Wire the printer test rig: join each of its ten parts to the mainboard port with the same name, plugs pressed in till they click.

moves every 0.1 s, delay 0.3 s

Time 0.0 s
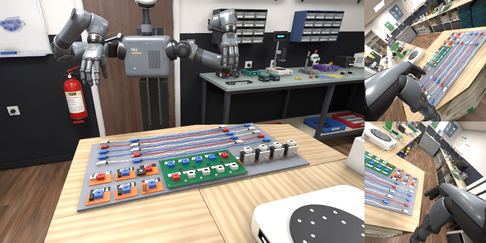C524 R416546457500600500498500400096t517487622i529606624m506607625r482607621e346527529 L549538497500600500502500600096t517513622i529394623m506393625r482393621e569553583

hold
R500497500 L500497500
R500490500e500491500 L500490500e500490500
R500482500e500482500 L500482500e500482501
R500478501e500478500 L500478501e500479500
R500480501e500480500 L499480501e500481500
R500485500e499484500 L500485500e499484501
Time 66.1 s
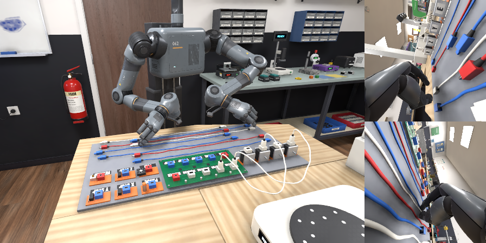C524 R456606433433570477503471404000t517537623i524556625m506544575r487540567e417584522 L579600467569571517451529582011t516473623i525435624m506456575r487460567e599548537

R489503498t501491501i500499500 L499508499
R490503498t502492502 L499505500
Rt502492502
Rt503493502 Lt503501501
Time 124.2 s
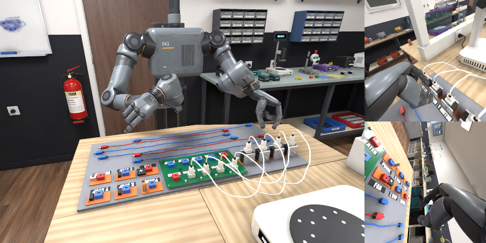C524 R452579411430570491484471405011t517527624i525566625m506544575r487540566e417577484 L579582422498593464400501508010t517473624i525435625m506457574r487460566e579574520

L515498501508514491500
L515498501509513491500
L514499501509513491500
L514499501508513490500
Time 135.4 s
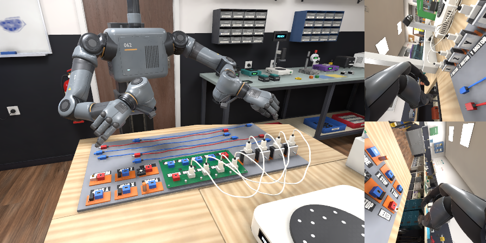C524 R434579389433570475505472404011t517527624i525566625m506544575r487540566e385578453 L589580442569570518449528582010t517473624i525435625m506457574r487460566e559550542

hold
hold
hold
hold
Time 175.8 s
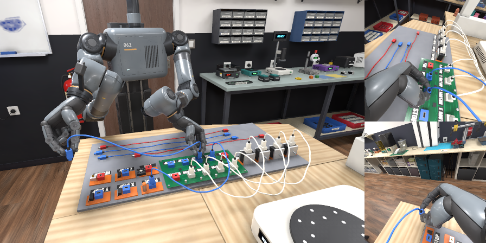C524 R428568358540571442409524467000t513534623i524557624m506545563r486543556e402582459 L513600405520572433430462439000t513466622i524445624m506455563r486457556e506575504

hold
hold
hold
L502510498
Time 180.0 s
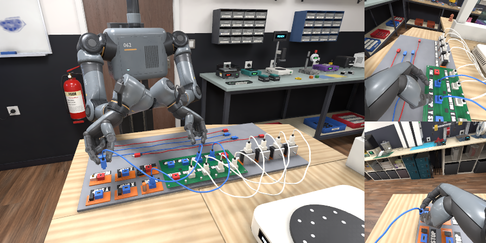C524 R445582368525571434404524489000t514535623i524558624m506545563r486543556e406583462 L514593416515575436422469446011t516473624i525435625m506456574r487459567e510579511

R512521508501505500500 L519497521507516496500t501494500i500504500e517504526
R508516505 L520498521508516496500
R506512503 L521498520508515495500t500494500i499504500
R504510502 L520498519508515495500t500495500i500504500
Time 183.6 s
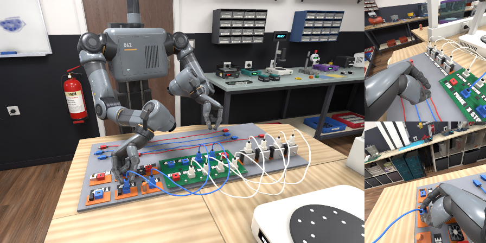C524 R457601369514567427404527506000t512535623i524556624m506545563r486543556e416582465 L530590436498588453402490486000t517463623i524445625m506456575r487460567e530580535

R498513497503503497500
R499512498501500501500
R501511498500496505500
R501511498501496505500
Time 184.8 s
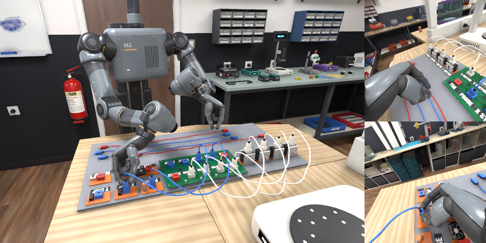C524 R457601369512568428404527509000t513535623i524557624m506545563r486543556e418582465 L533590439499591460401495489000t517463623i524445625m506456575r487460567e532579536

R499499501t500498500i500501500 L513499514510505494500
R499496504t501495500i501504500m500499502r500499502 L513499514510505494500
R497491512500499501500t502496500i501505500m500499506r500499505 L512500514510506494500
R496486519501497501500t502497501m500500507r500498506 L512500514510506494500
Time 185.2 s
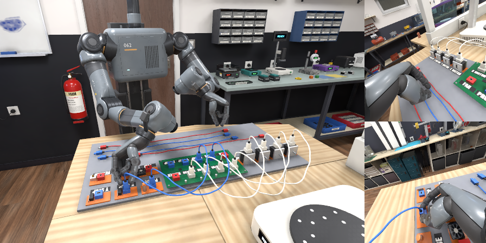C524 R457601369512568428404527509003t514532623i525560624m506545563r486543556e418582465 L539590446506596473400505498000t517463623i524445625m506456575r487460567e538576539

R496487518503492503500m500500506r500498506 L513499515509505494500
R497491512504487505500t501499501m500500506r500499505 L513499514509505494500
R498494508505484506500t501500500r500500504 L512500514510506494500e512488509
R499495508505484507500m500500503 L512500514510506494500e512487509
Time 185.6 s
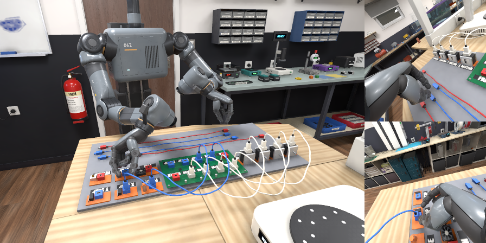C524 R456597375514569429403525506010t516528623i525564624m506544569r487541562e416584468 L545590453513598487401514508000t517463623i524445625m506456575r487460567e543572542

R499495509505485507500e484503499 L512500514510505494500e511488509
R500495509505485507500 L512500514510505494500
R501494508505485508500 L512500514510506494500
R501496509505485508500 L513500514509506494500
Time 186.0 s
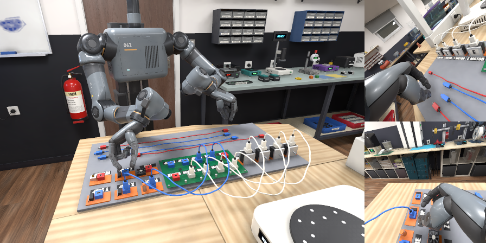C524 R455594379522576438402516484010t517528624i525565624m506544574r487540566e410586470 L551589459522598500404521519000t517463623i524445625m506456575r487460567e548567546

R501496509504485508500 L513500514509505494500
R503496509504485509500 L512500515510505494500
R503496508505486509500 L512500515510505494500
R503496508505486509500 L513500514510505494500
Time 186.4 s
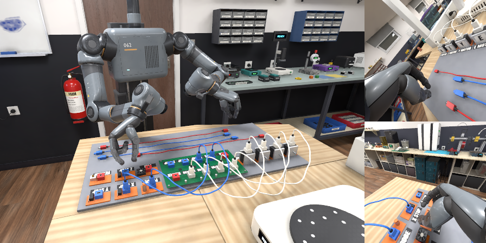C524 R456592384526583450407506463010t517528624i525565624m506544574r487540566e404587469 L557589466531594512409527530000t517463623i524445625m506456575r487460567e552562551

R504497509504486510500 L512500514510506494500
R504497509504486510500 L512500514509506494500
R504497509504486510500e492497492 L512500515509505494500
R505497509503487511500 L512500515510505494500
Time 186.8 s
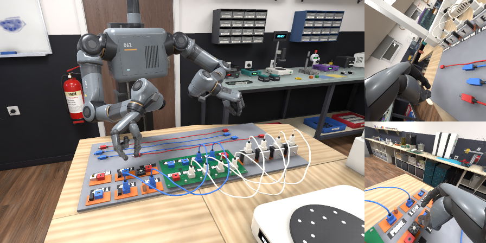C524 R457591388523589461417497444010t517528624i525565624m506544574r487540566e401587468 L562589473541588523414529542000t517463623i524445625m506456575r487460567e555557555

R505498508503487511500 L512501514510506494500e506483511
R506497508504487511500 L513501514509506494500e506482511
R506497509503487512500 L512501515509505494500
R506498510503488512500 L510500513508504495500
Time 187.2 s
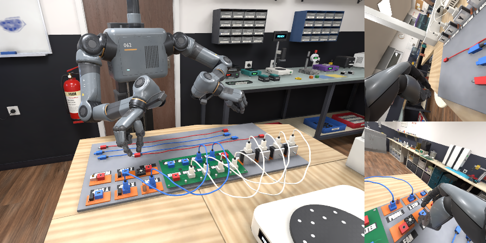C524 R459590392515594470432488427010t517528624i525565624m506544574r487540566e397586465 L568589479552580532421530553000t517463623i524445625m506456575r487460567e557551560

R505498509502488512500 L506500508505503497500
R505498509502488512500
R506498510502488513500
R506498510501488513500e503497496
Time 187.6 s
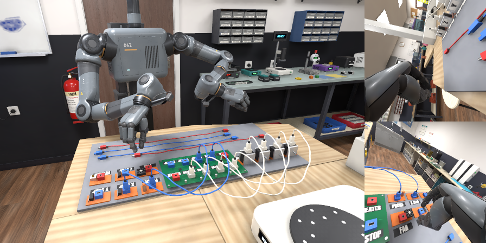C524 R461589396504597476448482416010t517528624i525565624m506544574r487540566e397584462 L573589485560571537427529562000t517463623i524445625m506456575r487460567e559545565

R506499510501489513500e505500502
R506500510501489514500e508502505
R506500510500489514500e508503505
R506500511500490514500e507503506
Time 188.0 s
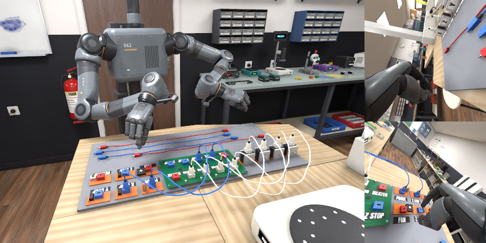C524 R463588401487597478472475408010t517528624i525565624m506544574r487540566e397583459 L574589485561570537428529563000t517463623i524445625m506456575r487460567e560544566

R506500511500490514500e507503507
R506501511499490514500e506503508
R506502511498490514500e505504508
R506502512498490514500e504504509
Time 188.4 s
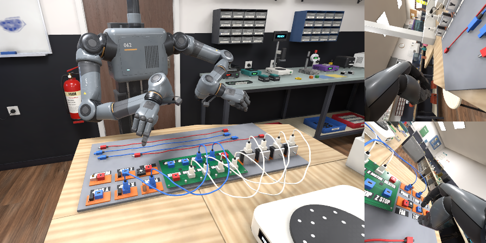C524 R465588405470592475493471404010t517528624i525565624m506544574r487540566e400584461 L574589485561570537428529563000t517463623i524445625m506456575r487460567e560544566

R505502512498490514500e503504508
R504503511498490514500e500501503
R504504511498491515500e499500499
R504504511497492514500e500500501
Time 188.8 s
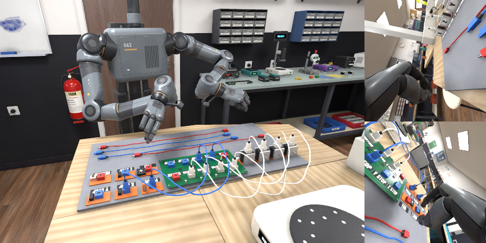C524 R468588410455583466514470406010t517528624i525565624m506544574r487540566e403585465 L574589485561570537428529563000t517463623i524445625m506456575r487460567e560544566

R503502507498495508500e500501503
hold
L500500500
hold
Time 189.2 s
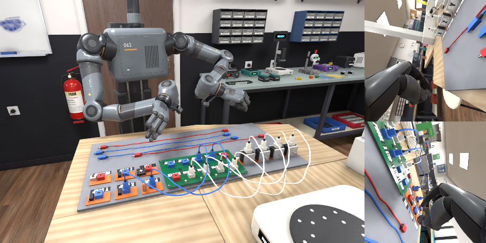C524 R469589414445572458531471410010t517528624i525565624m506544574r487540566e403586466 L574589485561570537428529563000t517463623i524445625m506456575r487460567e560544566

R500500500500500500500 B500500499
R500500500 B500500490
B500500474
R498500499 L499500499 B500500456
B500500442
L498499498 B500500436
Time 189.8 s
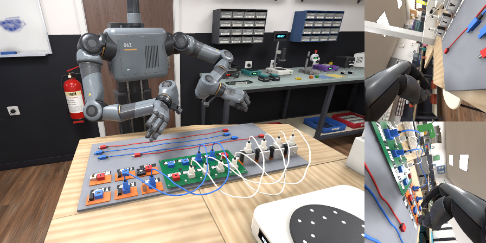C524 R468589414443570457533471410010t517528624i525565624m506544574r487540566e402586467 L573589484561570536429529564000t517463623i524445625m506456575r487460567e560544565

B500500435
L500500500 B500500441
R500500501 B500500452
B500500468
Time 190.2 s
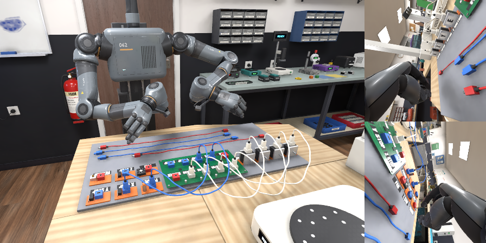C524 R447589410437570467518471406010t517528624i525565624m506544574r487540566e390586473 L562589463566570526440529574000t517463623i524445625m506456575r487460567e562544544

R501500500 L501500501 B500500485
R502499501 L502500502
R502499501
hold
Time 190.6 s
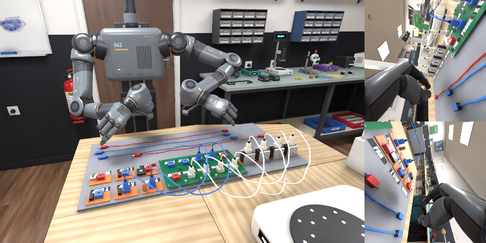C524 R429589410433571476504471404010t517528624i525565624m506544574r487540566e381586480 L550589445569570517451529582000t517463623i524445625m506456575r487460567e561544525

hold
hold
R500500500
hold
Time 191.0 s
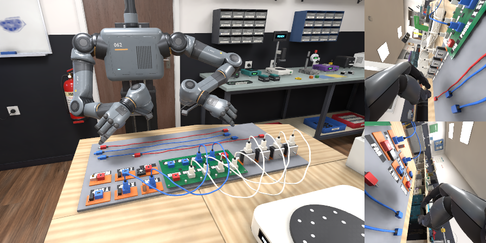C524 R427589410433570477503471404010t517528624i525565624m506544574r487540566e381586480 L549589444569570516452529583000t517463623i524445625m506456575r487460567e561544525

hold
hold
R499514500 L498513499
R499526500 L497526499
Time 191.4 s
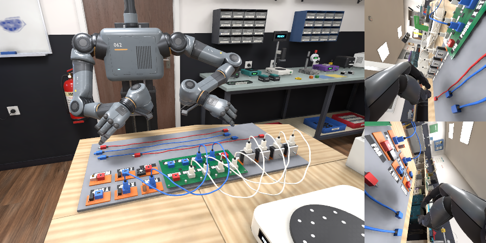C524 R427589410433570477503471404010t517528624i525565624m506544574r487540566e381586480 L549589444569570516452529583000t517463623i524445625m506456575r487460567e561544525

R499526500 L498527500
R500519500 L500520500
R500510501 L500511500
R500503501
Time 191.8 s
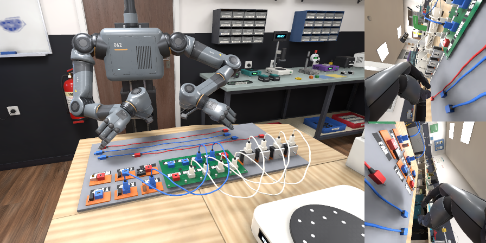C524 R427595410433570477503471404010t517528624i525565624m506544574r487540566e380586482 L549594444569570516452529583000t517463623i524445625m506456575r487460567e560547524

hold
hold
hold
L500504500500499500500
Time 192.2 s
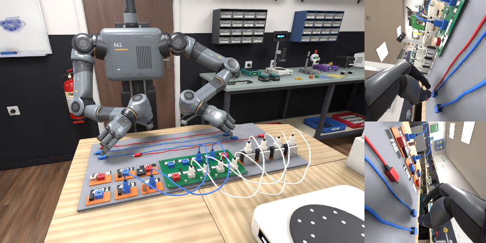C524 R427600410433570477503471404010t517528624i525565624m506544574r487540566e380587484 L549600444570570516452529583000t517463623i524445625m506456575r487460567e559550524

L500509500500497500500
L500511500
L499511500
L500509501
R499500500 L501506501t500503500i500497500
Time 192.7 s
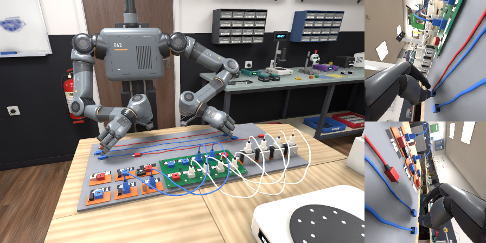C524 R427600410433570477503471404010t517528624i525565624m506544574r487540566e380587484 L549601444569570517451529582000t517463623i524445625m506456575r487460567e558551523

R499505500501500500500 L502503500t500508500i501492500
R499510500 L503502501t501510501
R500511500 L506502502t501511501
R500511500 L509502503t501510501e504492503
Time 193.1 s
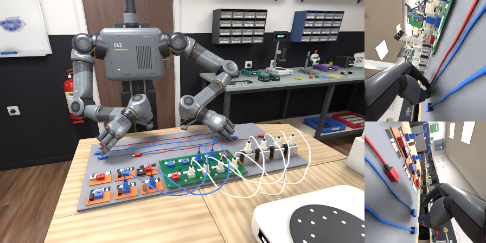C524 R427600410433570477503471404010t517528624i525565624m506544574r487540566e379587484 L549605444569570517450529582000t516462623i524444625m506456575r487460567e557553523

R501509500500500499500 L510503504t502509501
R501507500 L509503504
L506503502t503507502
Rt503498501 L504504501
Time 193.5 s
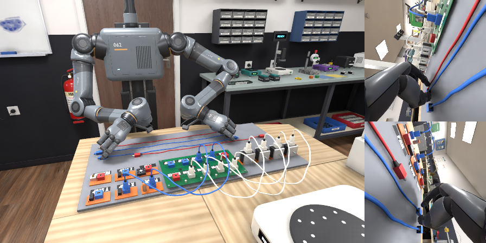C524 R427605410433571477503472404010t517528624i525565624m506544574r487540566e379587485 L551605444569570517450529582005t515468622i525437625m506456575r487460567e558551524

Rt504497501
Rt503503501i500497501 Lt502498501i500505500
Lt502497501
Rt503504500i500495500 Lt502496500i500505500
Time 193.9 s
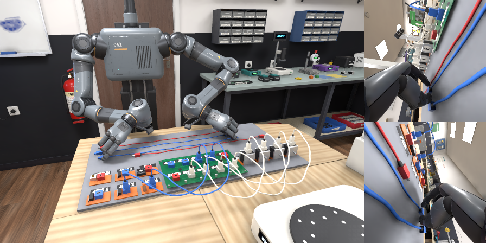C524 R427606410433571477503472404008t514529623i525565624m506544574r487540566e379587485 L553605445569570517450529581008t515471623i525437625m506456575r487460567e559550525

Rt503505500i499493499 Lt502495500i499506500
Rt503505500i499494500 L501503499t502495500i500502500
Rt503500500i500499500 Lt503496499i500506498
Rt503509497i499491496m500500499r500500499 Lt504486495i499515493m500500497r500500497
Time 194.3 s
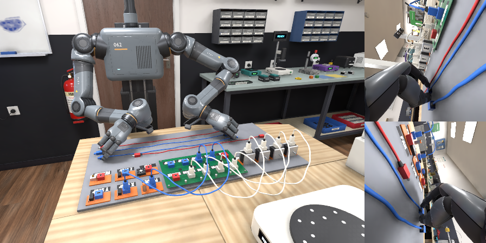C524 R427606411433571478503472404005t514532624i525562625m506544574r487540566e379588485 L553605445569570518450529582003t514469623i525441625m506456575r487460567e559550525

Rt505518493i499482491m500500497r500500497 Lt505478491i498523488
Rt506525490i498476488 Lt506475490i498524487m500500497r500500497
R500502500m500500497r500500497 Li498524488m500500497r500500497
Rm500500497r500500497 L500502500m500500497r500500497
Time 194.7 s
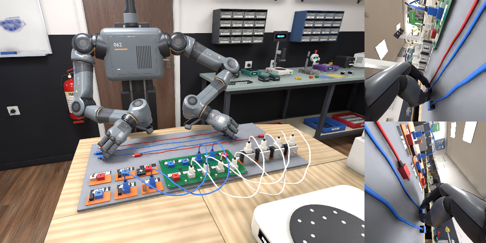C524 R427606410433571477503472404002t514533623i525559625m506544574r487540566e379588485 L553605445569570518450529582001t514467623i524443625m506456575r487460567e559550525

Rm500500497r500500497 Lm500500497r500500497
R500500500m500500497r500500497 L500501500m500500497r500500497
R501498500 L500498500
R501493500t507519493i498480490m500500497r500501497 L499493499m500500497r500499497
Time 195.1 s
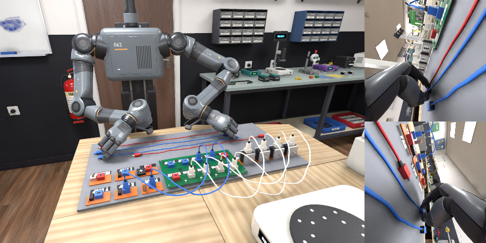C524 R427606410433571477502472404000t512536622i524557624m506544570r487540562e379588485 L553605445569570517450529581000t512465622i524444624m506456570r487460562e559550525

R502486501t507512497i499487495m500500497 L497486499t508480493i498521490m500500497
R503482502t507508498i499490496m500500497r500501498 L496482499t508487497i499514494m500500497
R505483502m500501498r500501499 L496483499t508491498i499511496m500499498r500499499
R504488501t505510497m500501498r500501499 L496488499
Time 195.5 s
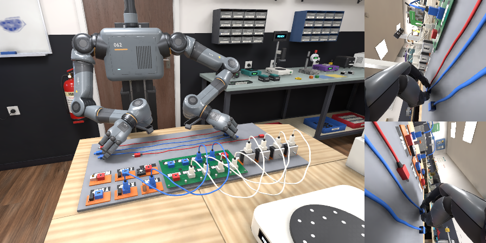C524 R427605410433571478503472404000t512536622i524557624m506544567r487541559e379587485 L553604445569570517450529582000t512465622i524444624m506456567r487459559e559549525

R502494500r500501499 L498494499t505488497r500498499
hold
L500499500
R500500500
